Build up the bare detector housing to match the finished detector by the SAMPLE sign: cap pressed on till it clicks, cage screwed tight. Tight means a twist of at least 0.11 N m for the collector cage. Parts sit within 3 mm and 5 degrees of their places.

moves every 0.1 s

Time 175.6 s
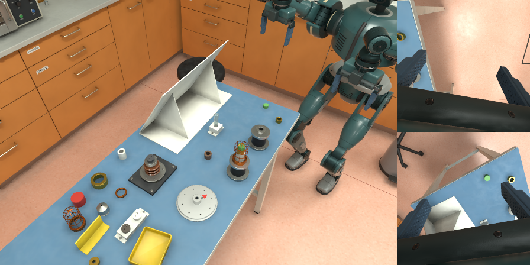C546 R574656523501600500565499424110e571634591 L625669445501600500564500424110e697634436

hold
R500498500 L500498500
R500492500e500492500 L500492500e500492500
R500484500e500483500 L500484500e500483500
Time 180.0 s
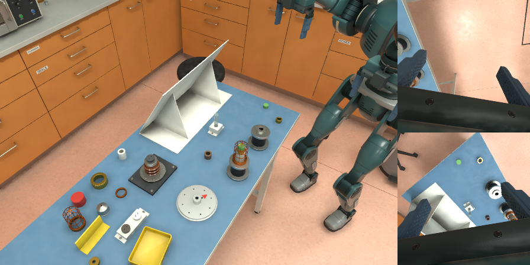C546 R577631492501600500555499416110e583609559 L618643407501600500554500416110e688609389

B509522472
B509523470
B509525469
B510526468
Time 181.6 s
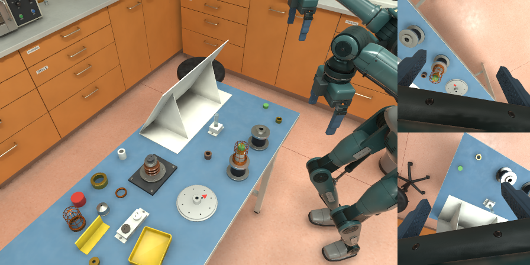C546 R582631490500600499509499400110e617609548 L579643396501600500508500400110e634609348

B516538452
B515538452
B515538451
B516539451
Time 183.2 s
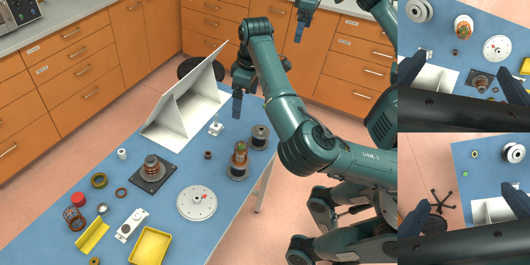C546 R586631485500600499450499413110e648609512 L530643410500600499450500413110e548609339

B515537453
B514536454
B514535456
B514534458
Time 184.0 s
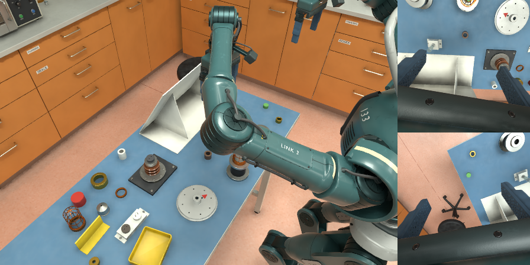C546 R587631483500600499429499429110e654609492 L513643425500600499429500430110e511609352

B511529464
B511528465
B511527466
B510525469
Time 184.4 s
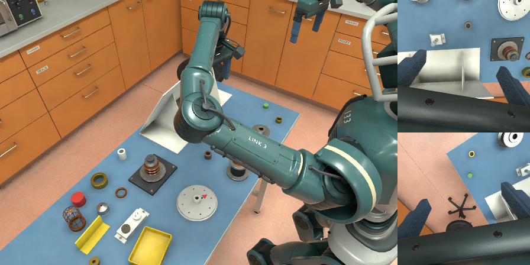C546 R587631482500600499423499436110e654609484 L508643431500600499423500437110e498609360

B509524470
B508522472
B508521474
B508520475
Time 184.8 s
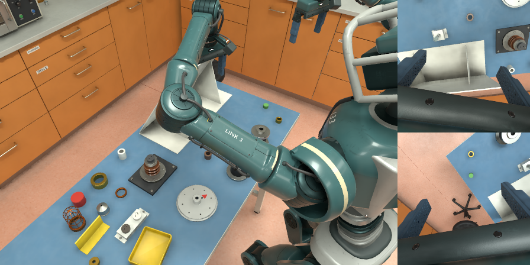C546 R587631481500600499418499443110e654609477 L504643437500600499417500444110e487609367

B507518477
B506516479
B506515481
B505513484
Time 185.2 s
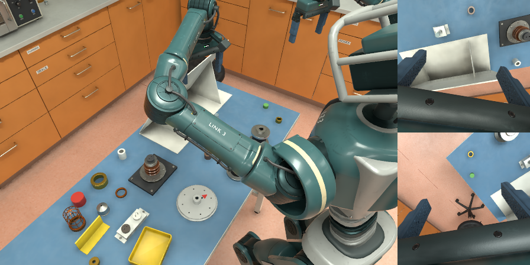C546 R587631480500600499414499449110e654609472 L501643443500600499414500450110e480609373

B504512486
B503510488
B503508490
B503507491
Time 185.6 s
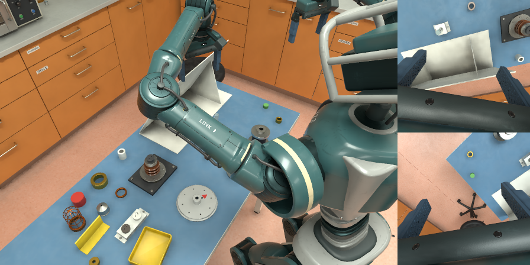C546 R587631480500600499412499452110e653609469 L499643445500600499412500453110e476609377

B502505494
B501503496
hold
hold
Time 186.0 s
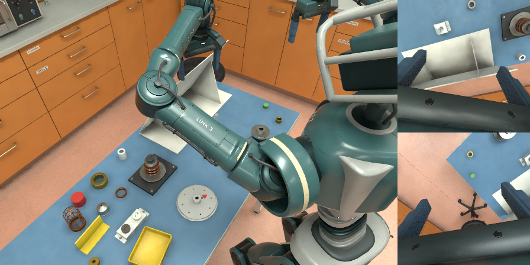C546 R587631480500600499412499453110e653609468 L499643446500600499411500454110e475609378

hold
hold
R509500502e509497497 L507510501500499500488
R519500504e519495493 L516522502500499500468
R528500506e527494490 L526532500500498500500
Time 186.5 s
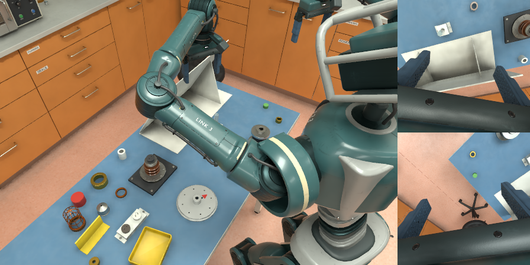C546 R589631480500600499412500453110e657608466 L501647447500600499412500453099e474611379

R531500506e529494488 L531538499500498500463
R526500505e524494488 L530543503500498500500
R518500504e515495491 L525545509500497500467
R508500502e508497495 L516545518500497500500
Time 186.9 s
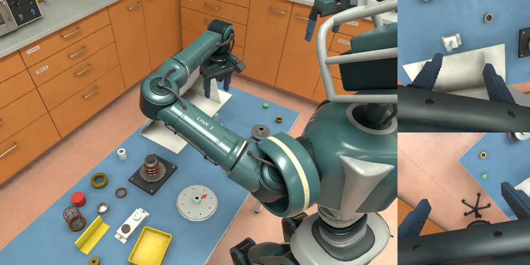C546 R602631483500600499412499453110e668606461 L515667448500600499414499450059e475616385

R502500500 L508544525501498500500
L501542527501498499500
L496538524501498499500
L496531515
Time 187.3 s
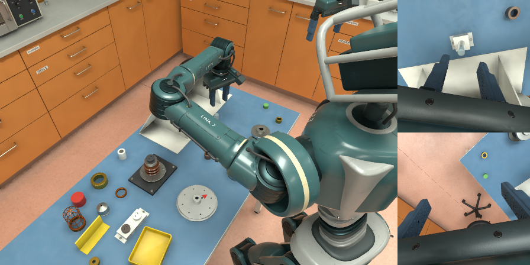C546 R602631483500600499412499453110e668605461 L517683458500600500415500447044e479625394

L498523506
L499512501
hold
L499500500
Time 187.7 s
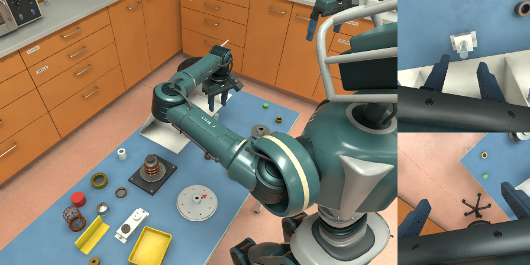C546 R602631483500600499412499453110e668605461 L516691460501600500416501446044e479628395

hold
L500502500
L500511500
L499521501499500501500
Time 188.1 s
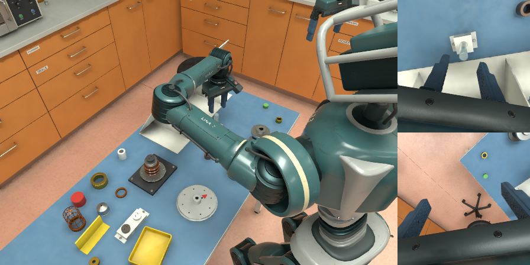C546 R602631483500600499412499453110e668605461 L516695460500600500416500446044e479629395

L499528501
L500530501
L500524500
L500517500
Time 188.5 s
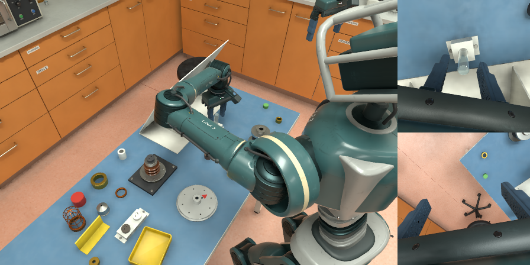C546 R602631483500600499412499453110e668605461 L516706461500600499416499446044e480635396

L500509500
hold
hold
L500500500500500500466
hold
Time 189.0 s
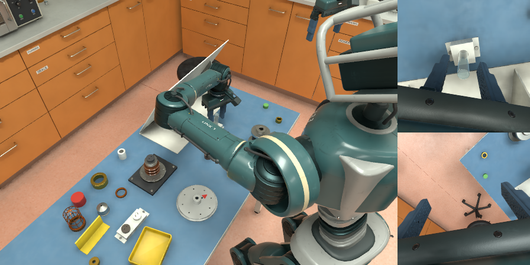C546 R602631483500600499412499453110e668605461 L516708461500600500416500446040e480637397

hold
hold
hold
hold
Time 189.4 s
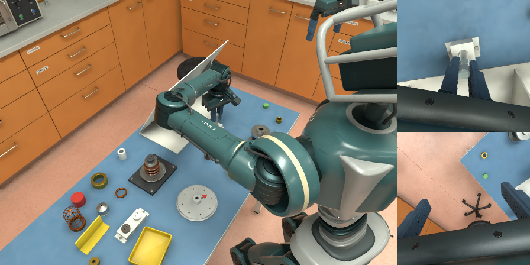C546 R602631483500600499412499453110e668605461 L516708461500600500416500446015e480637397

hold
hold
L500488500
L500476500
L501469499e500481498
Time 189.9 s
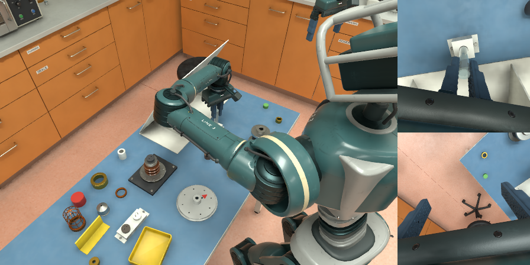C546 R602631483500600499412499453110e668605461 L516701461500600500416500446015e480634396

L503468498500500500500
L513469495
L525472490
L535476485
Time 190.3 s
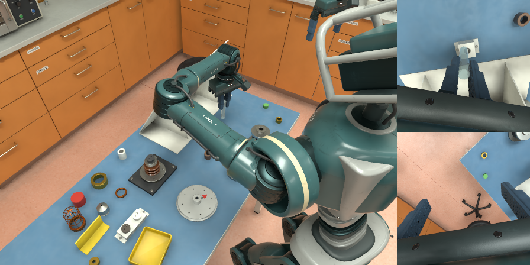C546 R602631483500600499412499453110e668605461 L522689458500600500416500446015e481626396

L541479483
L544481482
L544483482
L545485482
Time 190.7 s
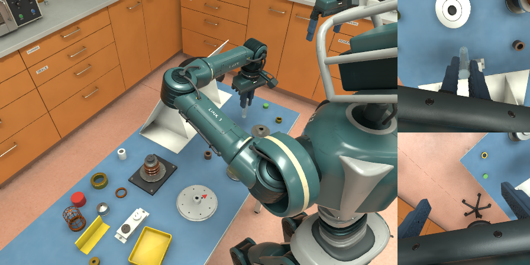C546 R602631483500600499412499453110e668605461 L540680450499600500416499446015e486621399

L545487481e518486511
L539491483
L531497487500500499500
L519506493
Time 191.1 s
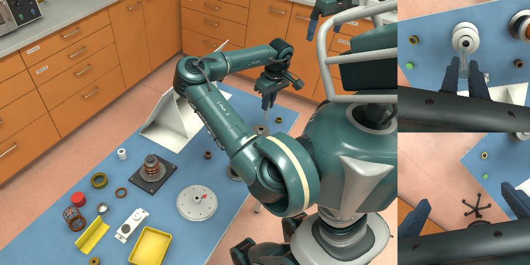C546 R603631483500600499412499453110e668605461 L559677442500600500416500446015e494616404

L507512497
L501510499
hold
hold
hold
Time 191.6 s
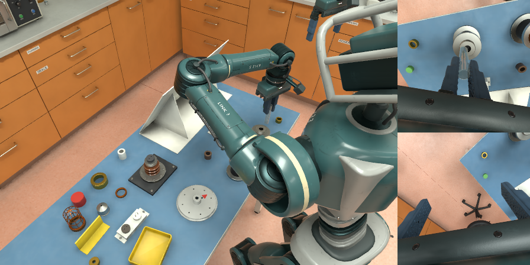C546 R602631483500600499412499453110e668605461 L559680442500600500416500446015e494618405

L495508501
L490516501
L492518500
L496515500
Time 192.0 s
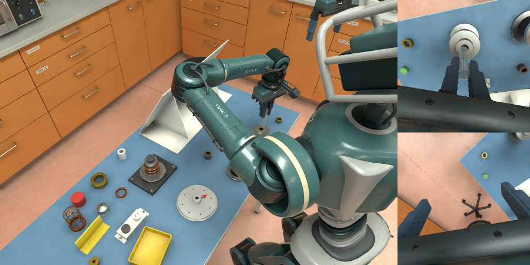C546 R602631483500600499412499453110e668605461 L557685442500600500416500446015e492621404

L499512500
L500509500
L500505500
hold
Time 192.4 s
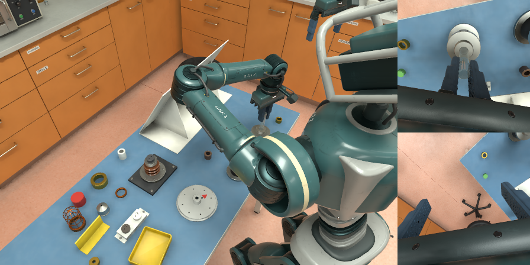C546 R602631483500600499412499453110e668605461 L556689442500600500416500446015e492623405

hold
hold
L500505500
L500511500
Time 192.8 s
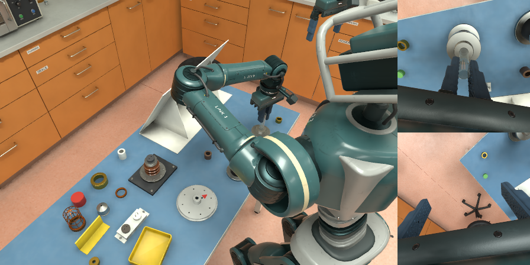C546 R602631483500600499412499453110e668605461 L556691442500600500416500446015e492623405

L500511500
L500508500500500500519
hold
hold
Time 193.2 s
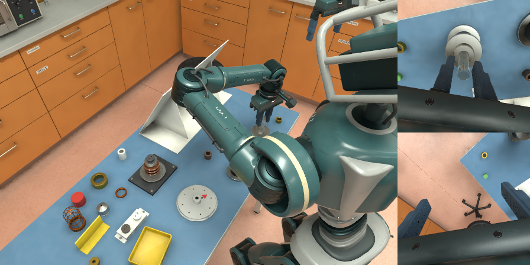C546 R602631483500600499412499453110e668605461 L556694442500600500416500446033e492625406

L500500500
hold
hold
L500488500
L500476500
